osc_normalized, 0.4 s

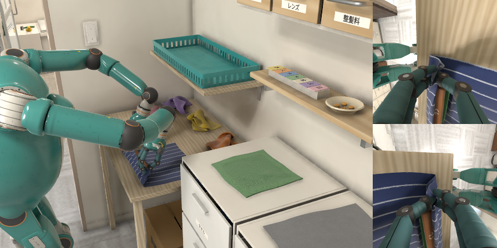R 418 -110 53, -42 -1 -91, -91 0 42, 0, tips 0 -6 146, 12 4 148, -12 5 147. L 421 114 51, -44 0 -90, 90 1 -44, 0, tips 0 4 146, 12 -5 147, -12 -3 147. Base. Camera 87 -1371 868, 34 84 -43, 92 -39 -3

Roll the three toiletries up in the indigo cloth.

[0.063, 0.001, -0.022, -0.008, 0.252, 0.000, 1.00, 0.000, 0.000, 0.000, 0.000, 0.000, 0.000, 0.000, 0.000, 0.000, 0.043, 0.005, -0.025, -0.016, 0.241, -0.013, 1.00, 0.000, 0.000, 0.000, 0.000, 0.000, 0.000, 0.000, 0.000, 0.000, 0.000, 0.000, 0.000]
